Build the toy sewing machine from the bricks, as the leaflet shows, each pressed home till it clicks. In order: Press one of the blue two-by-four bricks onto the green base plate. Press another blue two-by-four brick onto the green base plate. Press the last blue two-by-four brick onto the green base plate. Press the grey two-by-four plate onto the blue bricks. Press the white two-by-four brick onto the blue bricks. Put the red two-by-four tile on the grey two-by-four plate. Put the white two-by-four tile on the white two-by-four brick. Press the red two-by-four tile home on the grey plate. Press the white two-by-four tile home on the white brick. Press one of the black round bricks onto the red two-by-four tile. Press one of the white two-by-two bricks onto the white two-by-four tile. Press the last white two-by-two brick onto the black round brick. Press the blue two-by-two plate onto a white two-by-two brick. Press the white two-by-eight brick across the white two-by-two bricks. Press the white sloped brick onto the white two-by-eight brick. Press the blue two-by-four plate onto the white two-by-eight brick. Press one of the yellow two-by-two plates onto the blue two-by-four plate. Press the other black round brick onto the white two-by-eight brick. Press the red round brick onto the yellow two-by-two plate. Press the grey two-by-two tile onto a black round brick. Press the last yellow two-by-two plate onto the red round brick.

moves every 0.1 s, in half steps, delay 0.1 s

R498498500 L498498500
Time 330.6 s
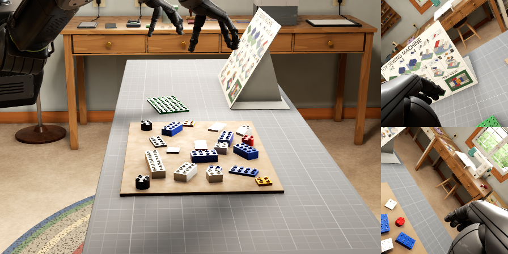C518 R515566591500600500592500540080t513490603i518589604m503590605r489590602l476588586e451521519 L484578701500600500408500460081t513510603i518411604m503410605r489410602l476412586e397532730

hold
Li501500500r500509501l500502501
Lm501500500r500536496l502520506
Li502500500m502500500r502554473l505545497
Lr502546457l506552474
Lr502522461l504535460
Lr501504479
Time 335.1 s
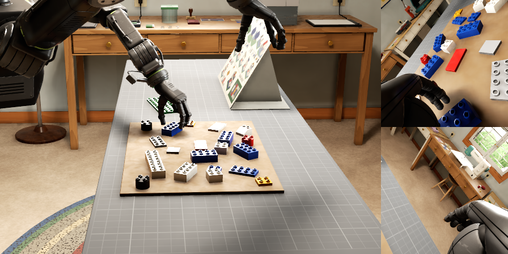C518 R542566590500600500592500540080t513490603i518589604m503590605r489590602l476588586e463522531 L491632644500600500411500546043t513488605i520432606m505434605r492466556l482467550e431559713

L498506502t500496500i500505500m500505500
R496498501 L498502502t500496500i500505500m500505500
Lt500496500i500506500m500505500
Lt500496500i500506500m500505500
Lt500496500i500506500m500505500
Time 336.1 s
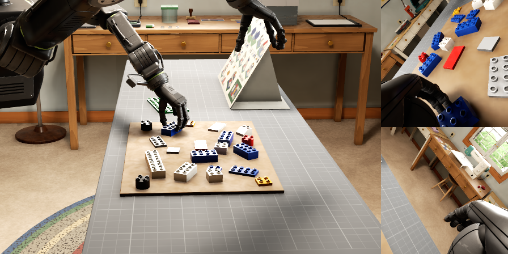C518 R542566590500600500592500540080t513490603i518589604m503590605r489590602l476588586e463522531 L491633645500600500411500545027t513482605i520443606m505442605r492466555l482467549e431560713

Lt503469489i498516495m499515494r500500498l501500498
Lm499516494r500500498
Lr500500498l500500498
L498498500r500500498l500500498
hold
Lr500500498l500499498
hold
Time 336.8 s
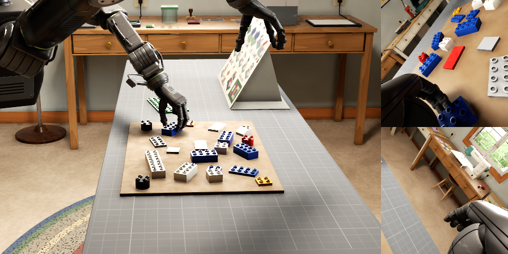C518 R542566590500600500592500540080t513490603i518589604m503590605r489590602l476588586e463522531 L491633644500600500411500545026t513481605i519443605m505443605r492467550l482466545e431560712

hold
L496486499r500499498l500499498
L495472503
L495456517498496500500
L491450537498490500500e475464524
L485456574500478500500r500499499e458470543
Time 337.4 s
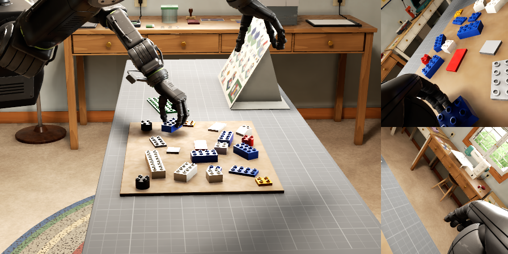C518 R542566590500600500592500540080t513490603i518589604m503590605r489590602l476588586e463522531 L491628646500600500410500544026t513481605i519443605m505443605r492466548l482465543e428556715

L480468608500468500500e438476560
L478482632500460500500e429488564
L477492640500458500500
L475498640502458500500
L475502640502458500500
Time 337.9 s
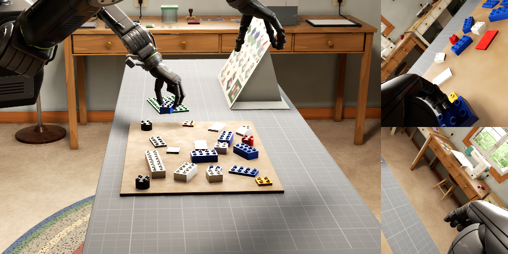C518 R542566590500600500592500540080t513490603i518589604m503590605r489590602l476588586e463521531 L487623670500600499402501520026t513481605i519443605m505443605r492465547l482465543e413553728

L475504640502458500500e425506545
L477506640500458500500e426504539
L477510640500460500500
L477514638500460500500
L476518632502462502500
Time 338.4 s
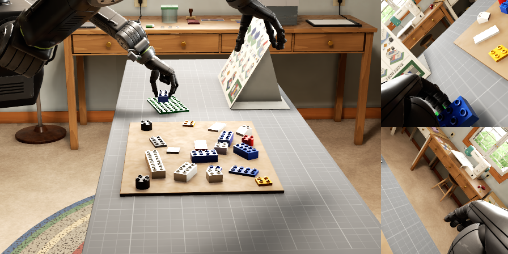C518 R542566590500600500592500540080t513490603i518589604m503590605r489590602l476588586e463522531 L482624701501600499401501489026t513481605i519443605m505443605r492465547l482465543e396555737

L479520616502464500500
L485526585502474500500e474512510
L490528553502484500500e493510503
L496520524502492500500
L497510508
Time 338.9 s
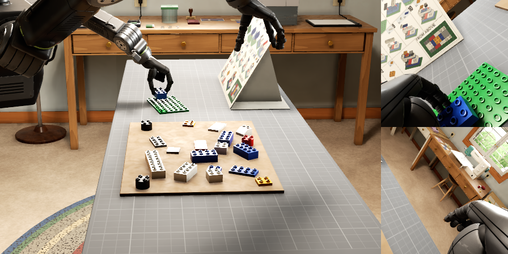C518 R542566590500600500592500540080t513490603i518589604m503590605r489590602l476588586e463521531 L479630721500600500405500469026t513481605i519443605m505443605r492465547l482465543e390558739

L498502500
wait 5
L498498498
hold
hold
hold
L500506500
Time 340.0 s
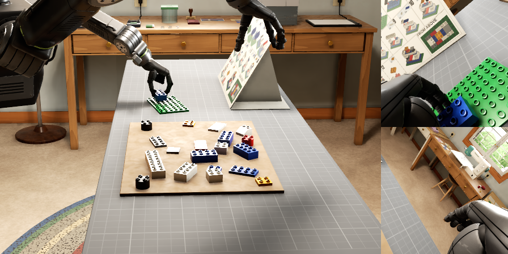C518 R542566590500600500592500540080t513490603i518589604m503590605r489590602l476588586e463521531 L479631721500600500405500468026t513481605i519443605m505443605r492465547l482465543e390558739

L500512498
L500512498
L500508498
hold
L498500498
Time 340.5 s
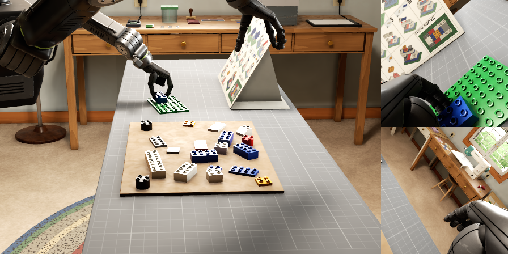C518 R542566590500600500592500540080t513490603i518589604m503590605r489590602l476588586e463521531 L479633721500600500405500468026t513481605i519443605m505443605r492465547l482465543e391559739

L500500500
L500500502
L499500504
L495500503
L494500501t504469488r499499500
L492500497
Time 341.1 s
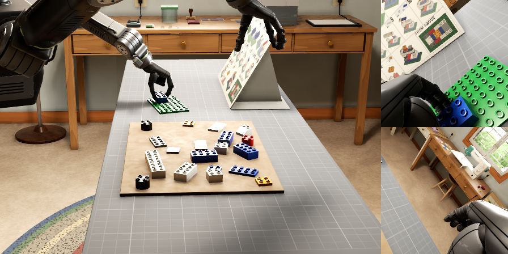C518 R542566590500600500592500540080t513490603i518589604m503590605r489590602l476588586e463521531 L479633722500600500405500468026t513481605i519443605m505443605r492465547l482465543e391559739

L497500495
L501500494
hold
hold
hold
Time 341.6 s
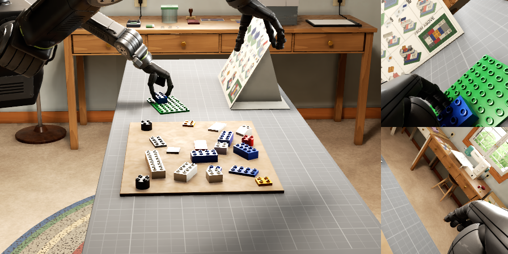C518 R542566590500600500592500540080t513490603i518589604m503590605r489590602l476588586e463521531 L479633721500600500405500468026t513481605i519443606m505443605r491464547l482465543e391560739

hold
L498502502t504465485i498518494m499518492
L497506504t504464484i498519493
L497514504
L497522504t504464484
L497526504
L497530504
L497530504
